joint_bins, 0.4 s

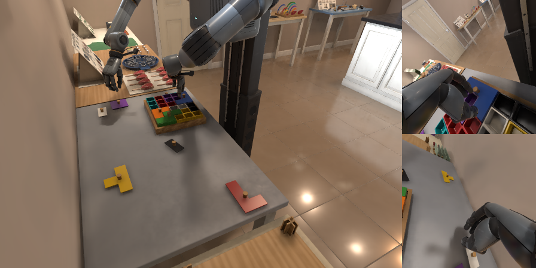R joints 25 91 -63 105 -86 14 162, 452 -303 163, 0 0 -100, 87 50 0, 15, tips 16 31 123, 25 62 125, 6 62 125, -13 40 67. L joints 68 17 -109 112 66 -30 -22, 184 -152 110, -1 -4 -100, 68 73 -3, 31, tips 17 -23 123, 26 -71 125, 6 -71 125, -13 -40 66. Torso joints 888. Base. Camera 801 772 674, -50 -62 -61, -77 63 0

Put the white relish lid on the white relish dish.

126 128 129 128 132 127 123 41 128 128 128 128 128 128 128 128 128 128 128 128 96 190 150 139 74 128 188 83 128 128 128 128 128 128 128 128 128 128 128 128 128 128 128 128
